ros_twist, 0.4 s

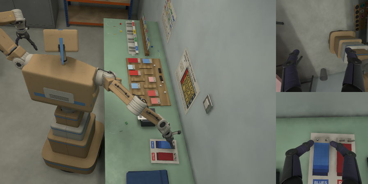R -144 -806 63, 9 -49 -87, -98 -18 0, 45, tips 0 -31 146, 0 31 147. L 288 413 235, 0 0 -100, 0 -100 0, 126, tips 0 75 146, 0 -74 147. Base. Camera -915 -454 1528, 62 -2 -79, 16 -98 15

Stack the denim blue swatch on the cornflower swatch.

right_twist: {linear: {x: -0.001, y: 0.001, z: 0.037}, angular: {x: 0.00, y: 0.00, z: 0.00}}
right_gripper: {position: 0.045}
right_thumb: {thumb_x: 0.000, thumb_y: 0.000, thumb_z: 0.000}
right_index: {index_x: 0.000, index_y: 0.000, index_z: 0.000}
left_twist: {linear: {x: 0.000, y: 0.000, z: 0.000}, angular: {x: 0.00, y: 0.00, z: 0.00}}
left_gripper: {position: 0.126}
left_thumb: {thumb_x: 0.000, thumb_y: 0.000, thumb_z: 0.000}
left_index: {index_x: 0.000, index_y: 0.000, index_z: 0.000}
cmd_vel: {linear: {x: 0.000, y: 0.000}, angular: {z: 0.000}}
